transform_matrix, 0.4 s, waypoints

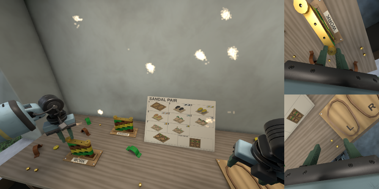R 425 -299 180, 23 -13 -96, -52 -86 -1, 66. L 473 455 133, 0 0 -100, -72 69 0, 24. Base. Camera 192 15 551, 89 15 -43, 16 -99 0
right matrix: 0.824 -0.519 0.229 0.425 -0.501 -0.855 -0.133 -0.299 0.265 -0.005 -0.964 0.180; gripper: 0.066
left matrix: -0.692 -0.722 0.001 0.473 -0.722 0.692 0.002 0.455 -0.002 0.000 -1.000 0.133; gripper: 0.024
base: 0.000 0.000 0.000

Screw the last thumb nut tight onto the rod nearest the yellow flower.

left matrix: -0.746 -0.666 0.002 0.473 -0.666 0.746 0.002 0.456 -0.003 0.000 -1.000 0.133; gripper: 0.000
